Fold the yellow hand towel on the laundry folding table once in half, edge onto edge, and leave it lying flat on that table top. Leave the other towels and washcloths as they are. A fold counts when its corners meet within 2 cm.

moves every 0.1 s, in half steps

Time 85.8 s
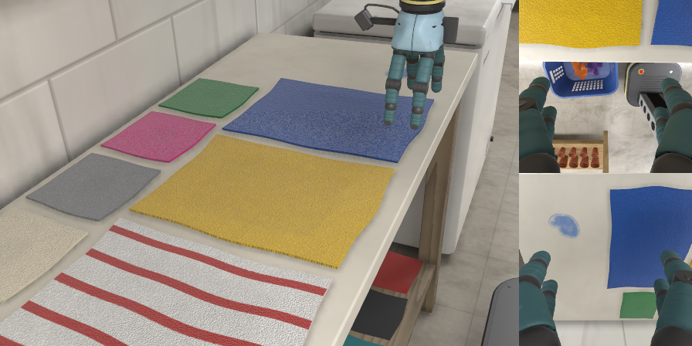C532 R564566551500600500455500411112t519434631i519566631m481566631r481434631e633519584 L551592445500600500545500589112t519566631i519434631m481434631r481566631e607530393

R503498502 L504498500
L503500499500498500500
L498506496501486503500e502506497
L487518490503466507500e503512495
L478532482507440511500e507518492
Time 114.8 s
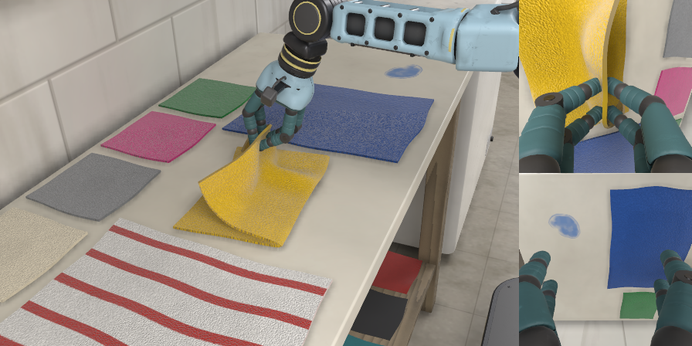C532 R564566551500600500455500411112t519434631i519566631m481566631r481434631e633519584 L495611459459590514420457541000t519504631i519491630m481492631r481507632e583560411

L502498501
hold
hold
hold
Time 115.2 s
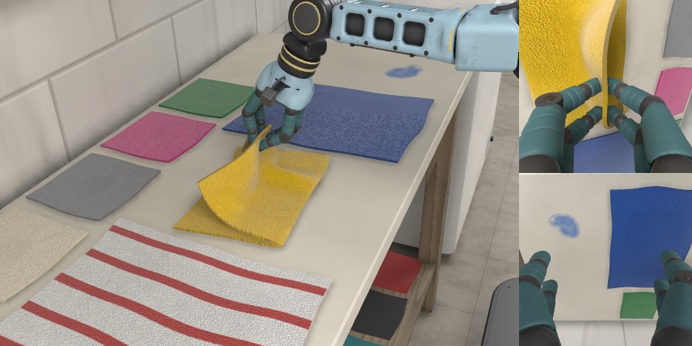C532 R564566551500600500455500411112t519434631i519566631m481566631r481434631e633519584 L494611460459590514419457541000t519504631i519491630m481492631r481507632e582560411

hold
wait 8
L494504510492500502500
L483512520482500503500
L469522533469498505500
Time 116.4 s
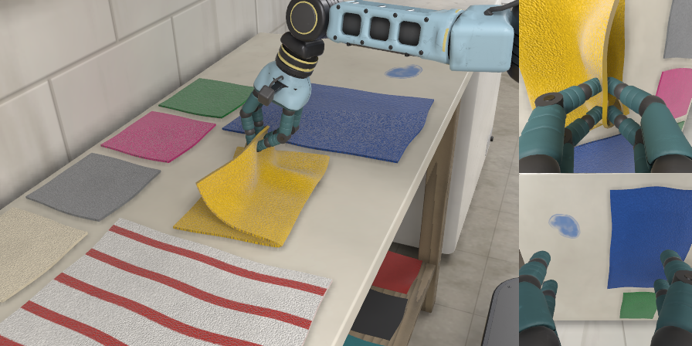C532 R564566551500600500455500411112t519434631i519566631m481566631r481434631e633519584 L493612461459591510420459543000t519504631i519491630m481492631r481507632e581560413

L457528537461492507500
L449530530460484509500
L443530517466474510500
L444526492476464514500
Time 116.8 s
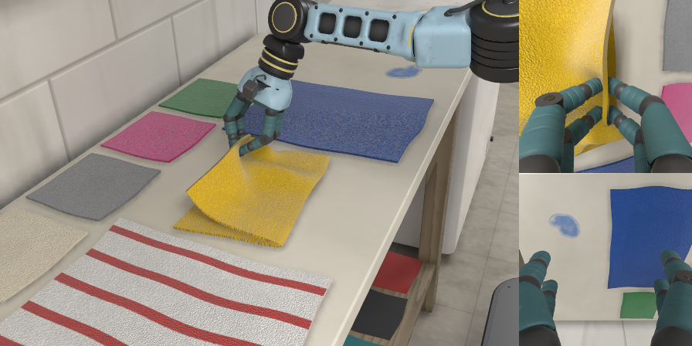C532 R564566551500600500455500411112t519434631i519566631m481566631r481434631e633519584 L485617464456589489417464544000t519504632i519491630m481492631r481507632e574563426

L449520472487460513500
L464520474500476507500
L480522486513498498500
L495524501522518490500
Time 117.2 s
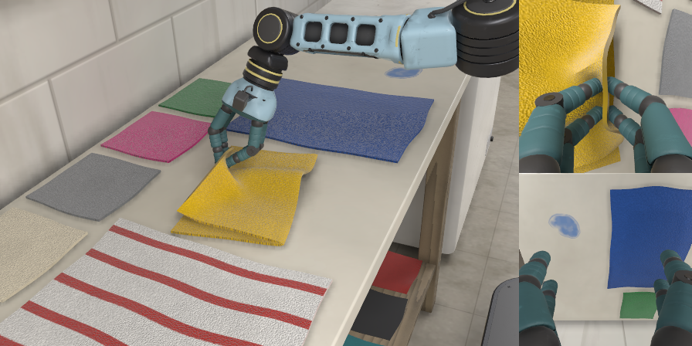C532 R564566551500600500455500411112t519434631i519566631m481566631r481434631e633519584 L479621461455588484414463535000t519504632i519491630m481492631r481507632e572565435

L503524507529526487500
L503520507533526487500
L504516505533522487500
L503512502529516490500
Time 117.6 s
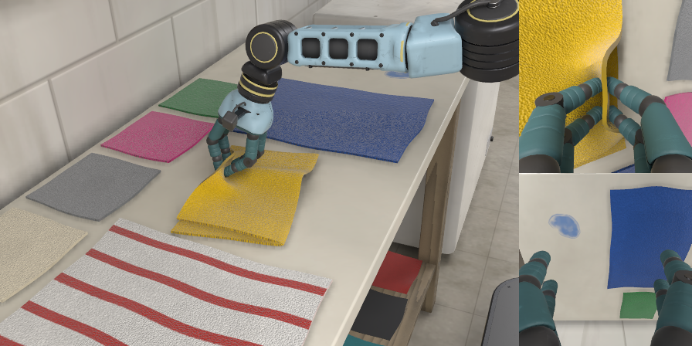C532 R564566551500600500455500411112t519434631i519566631m481566631r481434631e633519584 L479624462462592504416463540000t519504632i519491630m481492631r481507632e572566434

L503508502526512492500
hold
hold
hold
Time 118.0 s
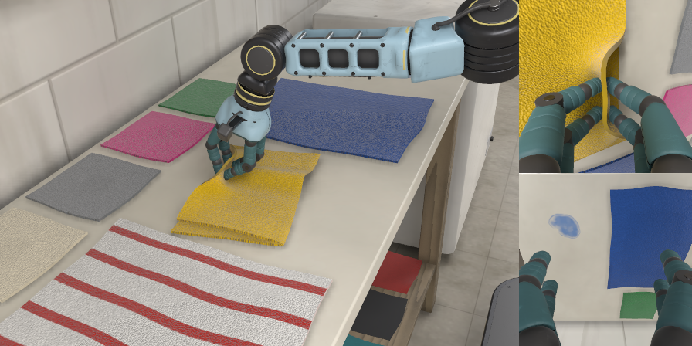C532 R564566551500600500455500411112t519434631i519566631m481566631r481434631e633519584 L479626463465592514417462540000t519504632i519491630m481492631r481507632e572566434

L504498500501500498500
hold
hold
hold
hold
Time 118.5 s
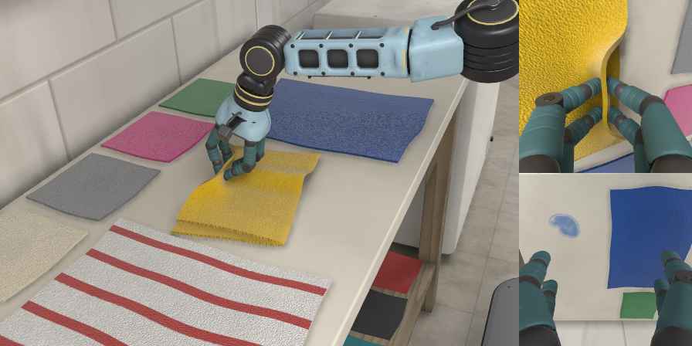C532 R564566551500600500455500411112t519434631i519566631m481566631r481434631e633519584 L479626463465593514416463540000t519504632i519491630m481492631r481507632e572566435

R501504498501492503500
R500508496500484507500
R496516491500472512500
R494522487498464515500
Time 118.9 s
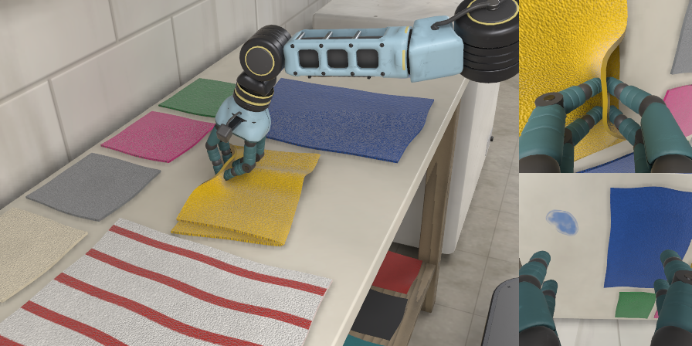C532 R563567550498600500461499408112t519434631i519566631m481566631r481434631e633519585 L479626463465593514416463540000t519504632i519491630m481492631r481507632e572566435

R492526486499456518500
R490528485498452520500
R490528485499452521500
R490528485499452521500
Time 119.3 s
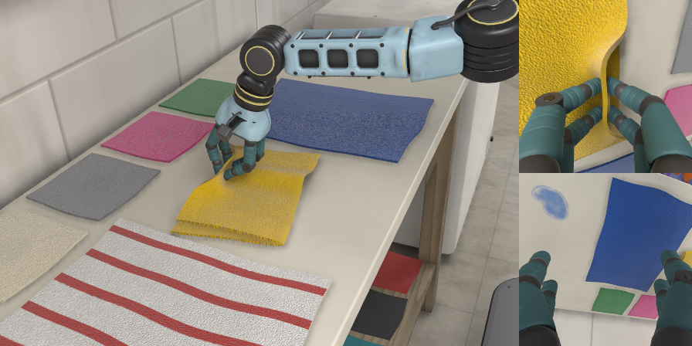C532 R561571548489599498483496401112t519434631i519566631m481566631r481434631e634521588 L479626463465593514416463540000t519504632i519491630m481492631r481507632e572566435

R491528483499452521500
R490530482499450521500
R489528484498450520500
R489530484498450520500
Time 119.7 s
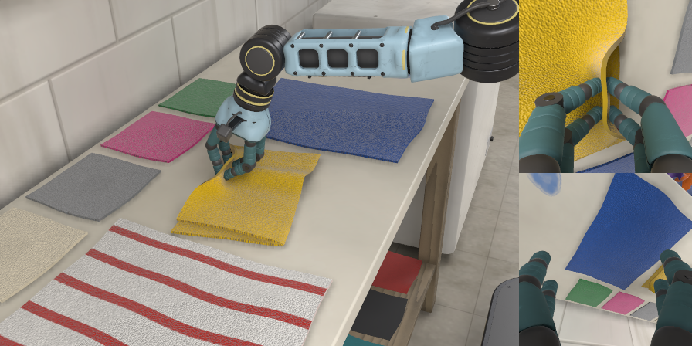C532 R559575545479598494509496401112t519434631i519566631m481566631r481434631e634524591 L479626463465593514416463540000t519504632i519491630m481492631r481507632e572566435

R490528485498452520500
R490528485499452521500
R490528485499454521500
R491524488499458518500
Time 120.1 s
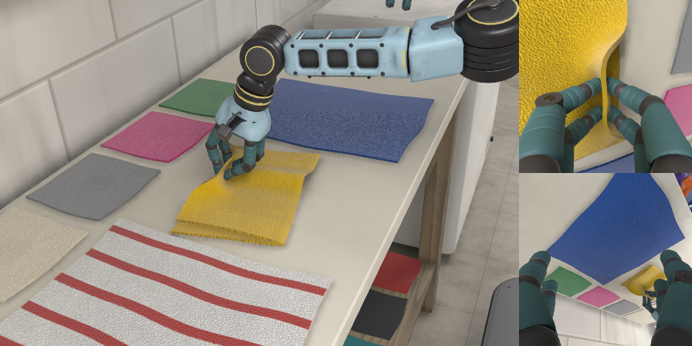C532 R556580543472595487535497406112t519434631i519566631m481566631r481434631e635528594 L479626463465593514416463540000t519504632i519491630m481492631r481507632e572566435

R493522489498464515500
R496516491500472512500
R499510495499482509500
R501504498500490504500
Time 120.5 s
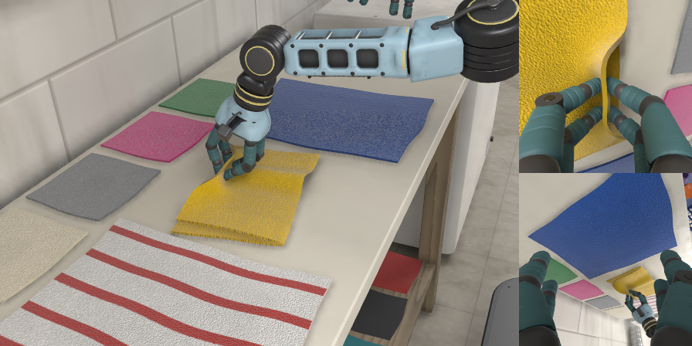C532 R555583541468593482550500413112t519434631i519566631m481566631r481434631e635531596 L479626463465593514416463540000t519504632i519491630m481492631r481507632e572566435

hold
hold
hold
R503500499
Lt500467475i500542464m500543462r500455458
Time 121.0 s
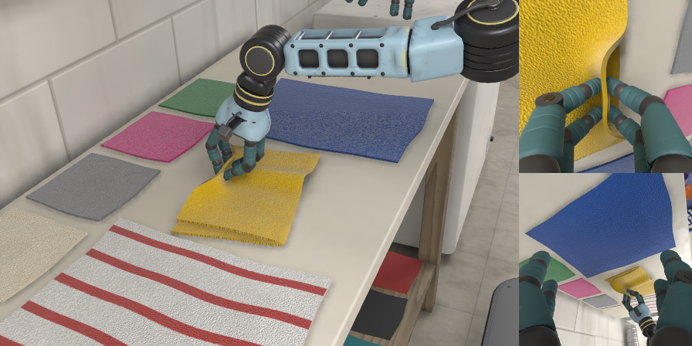C532 R555583541468593481552500414112t519434631i519566631m481566631r481434631e635531596 L479626463465593514416463540000t519504632i519491630m481492631r481507632e572566435

L502496501501500503500t500477484i500533477m500534475r500465472
L499494502501500505500t500497495i500510494m500511493r500489491
L499492502t500513499i500492500m500491499r500510498
L498492503501500505500t500513499i500488501m500488500r500512499
